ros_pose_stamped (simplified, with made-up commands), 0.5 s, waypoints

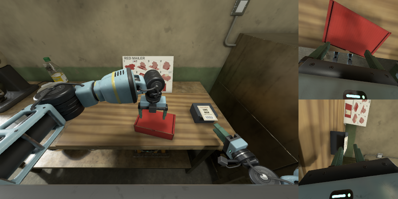R 396 -335 990, 97 20 -11, 5 31 95, 32. L 451 -16 1018, -1 1 -100, -7 -100 -1, 108. Base. Head 0 42. Camera 125 0 1428, 74 0 -67, 0 -100 0
right_pose: {position: {x: 0.3959, y: -0.3347, z: 0.9900}, orientation: {x: 0.381, y: 0.642, z: 0.447, w: 0.494}}
right_gripper: {position: 0.0321}
left_pose: {position: {x: 0.4508, y: -0.0164, z: 1.0175}, orientation: {x: -0.999, y: 0.033, z: 0.004, w: 0.003}}
left_gripper: {position: 0.1075}
base: {forward: 0.0000, left: 0.0000, turn_left: 0.000}
head: {pan: 0.000, tilt: 0.734}

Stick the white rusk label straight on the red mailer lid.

right_pose: {position: {x: 0.4178, y: -0.3551, z: 0.9792}, orientation: {x: 0.524, y: 0.596, z: 0.475, w: 0.380}}
right_gripper: {position: 0.0336}
base: {forward: 0.0001, left: -0.0001, turn_left: 0.000}
